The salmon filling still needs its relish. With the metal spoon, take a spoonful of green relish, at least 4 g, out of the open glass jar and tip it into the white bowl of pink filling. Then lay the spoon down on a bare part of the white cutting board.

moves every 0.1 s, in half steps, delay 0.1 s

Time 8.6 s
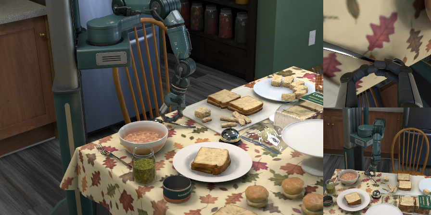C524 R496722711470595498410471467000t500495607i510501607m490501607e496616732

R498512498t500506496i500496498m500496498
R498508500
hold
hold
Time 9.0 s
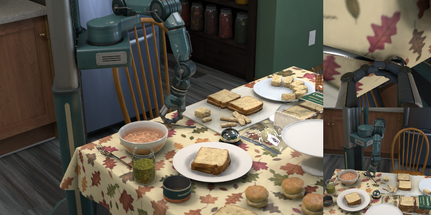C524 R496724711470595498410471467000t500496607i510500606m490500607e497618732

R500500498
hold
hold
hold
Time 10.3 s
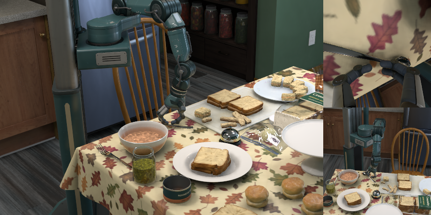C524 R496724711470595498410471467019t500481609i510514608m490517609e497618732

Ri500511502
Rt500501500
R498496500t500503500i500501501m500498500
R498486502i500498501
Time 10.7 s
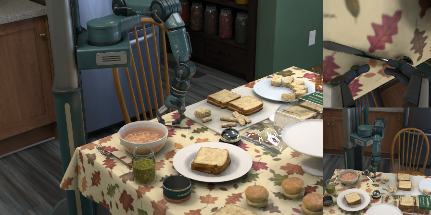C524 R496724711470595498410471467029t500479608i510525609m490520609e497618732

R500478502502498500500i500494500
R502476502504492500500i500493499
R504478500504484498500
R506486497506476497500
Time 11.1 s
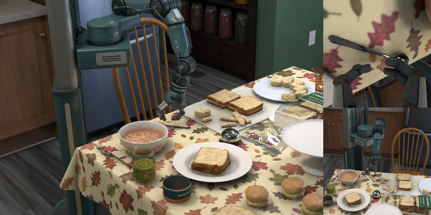C524 R496720712470595498412471463023t500482608i510520610m490518609e496615733

R507492493509470495500
R509494491509468495500
R511496493508466497500
R511496493510466497500
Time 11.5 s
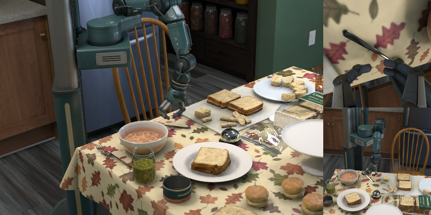C524 R498718711473596497422477442022t500482608i510518609m490518609e497612732

R509496491511466495500
R509498491509466495500
R509498491509468495500
R511498491511468495500
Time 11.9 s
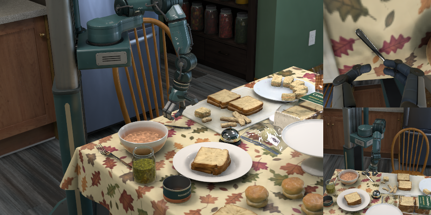C524 R501717709477597497439484423022t500482608i510518609m490518609e498611731

R509498493511466495500
R509498493509466495500
R509496491509468495500
R509496491508466497500
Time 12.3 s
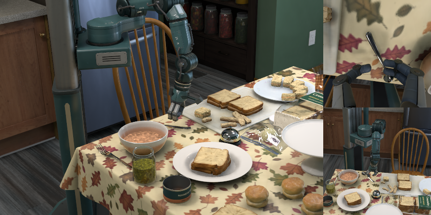C524 R503717708481598499460491409022t500482608i510518609m490518609e499609728

R509498493508468497500
R509498493508474497500
R507498495506478497500
R502498496504482496500
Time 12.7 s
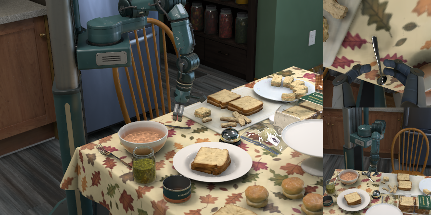C524 R506717707483599501481498402022t500482608i510518609m490518609e500608725

R500498496502490498500
R500500498502496498500
hold
R498500500500500500500
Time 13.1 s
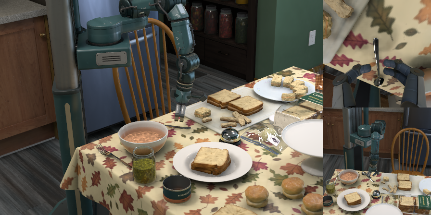C524 R506717706485599502488500401022t500482608i510518609m490518609e501608724

hold
hold
hold
R494508499
R490520501500502500500
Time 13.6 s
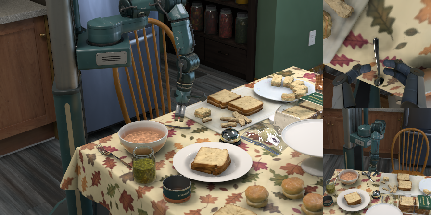C524 R506717706484599502488500401022t500482608i510518609m490518609e501608724

R486532503
R481538504500502500500
R484532502
R490520501
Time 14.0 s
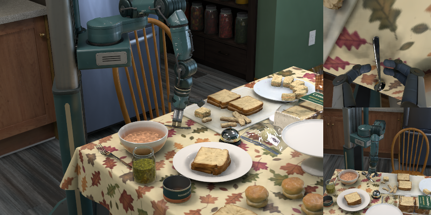C524 R503723707484599502487500401022t500482608i510518609m490518609e500613722

R496512504
R497506508
R499502508
R499500508
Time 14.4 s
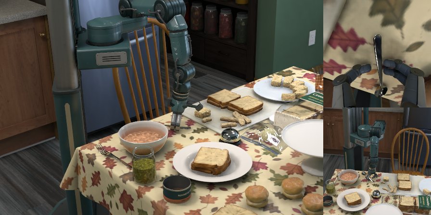C524 R502726708484599502487500401022t500482608i510518609m490518609e500616722

hold
hold
hold
hold
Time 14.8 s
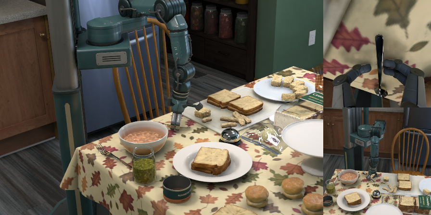C524 R502727709484599502487500401022t500482608i510518609m490518609e500616723

R498498498488500501500t500499500i500499500m500499500
R496496496478498502500t500502499i500497499m500497499
R496496496472496503500t500500499i500499500m500499500
R499496494474496503500t500500501
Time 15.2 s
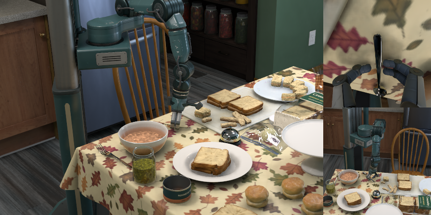C524 R502726708483598491488489401020t500482608i510517609m490517609e499617728

R499498494484498502500t500499501
hold
hold
hold
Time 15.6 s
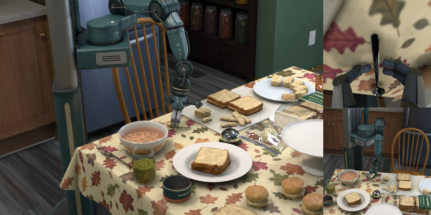C524 R502726707482596481489479403021t500482609i510517609m490517609e496619736

Rt500505499i500496500m500496500
Ri500495500m500495500
Rt500505500
Rt500503500i500495500m500495500
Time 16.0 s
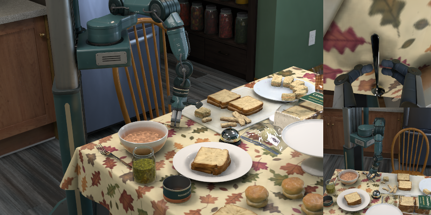C524 R502726707482596481489479403014t500485608i510514609m490513609e496619736

Rt500503500i500495500m500495500
Rt500503500i500495500m500495500
Rt500503500i500495500m500495500
Rt500499500i500501500m500495500
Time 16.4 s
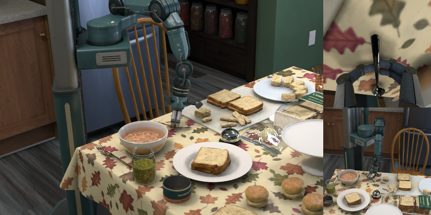C524 R502726707482596481489479403006t500488608i510509609m490508609e496619736

Rt500501499i500499499m500499499
Rt500503497i500498498m500499498
hold
Rt500504498i500497499m500498499
Rt500503499
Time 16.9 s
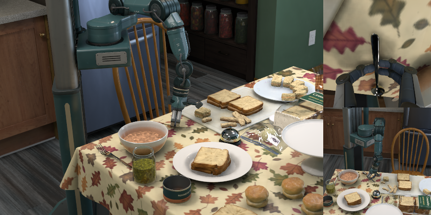C524 R502726707482596481489479403005t500489607i510509609m490508609e496619736

hold
Rm500497499
R500498498
R502492498
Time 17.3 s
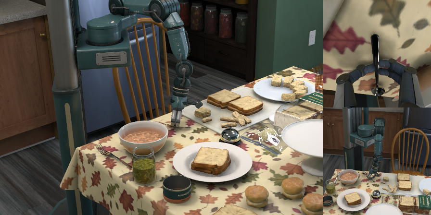C524 R502726707482596481489479403005t500489607i510509609m490508609e496619736

R504486498
R506480497
R506474497
R508470497504500500500
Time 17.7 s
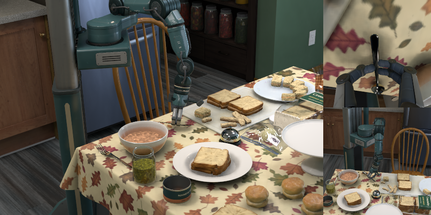C524 R503723707482596481489479403004t500489608i510508609m490507609e496617737

R511464495508500499500
R511448491512500499500
R510434485516498498500
R506422479518498498500e494436479
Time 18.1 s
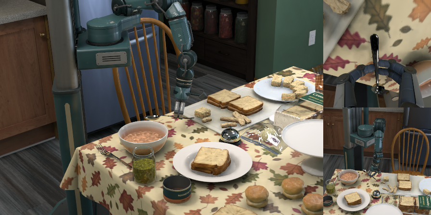C524 R506714707482597486489484402004t500489608i510508609m490507609e498608735

R501416472516496498500
R496416461515494493500t500504498i500496498m500496497
R493420449515494488500
R489430436514494483500
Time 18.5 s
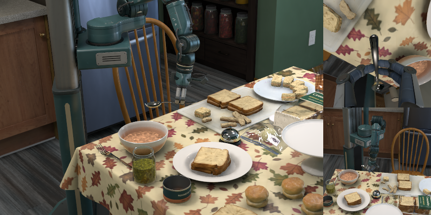C524 R507697701486599497492496400004t500489608i510508609m490508609e494594730

R484440426510494479500t500506497i500495498m500494496
R480448420507494473500
R477456415505492470500
R475464411505492468500t500507497i500493497m500495498e459510449
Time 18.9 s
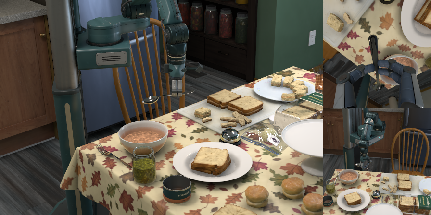C524 R504683686502600505496505400003t500489608i510508609m490506608e486588723

R475472409504494466500t500505498i500495498m500497500
R475480413502494466500m500497500
R483490446500496478500t500504498i500496498m500496499
R494496481t500504498i500496499
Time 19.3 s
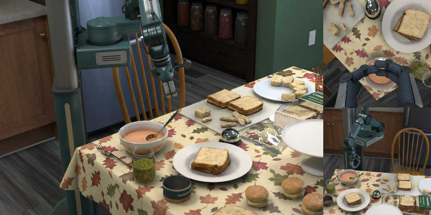C524 R500676666527596508503508400000t500495605i510502607m490502607e478591710

Rt500504498
hold
Rt500500501i500500501m500499501
R498500500t500499502i500501501m500500502
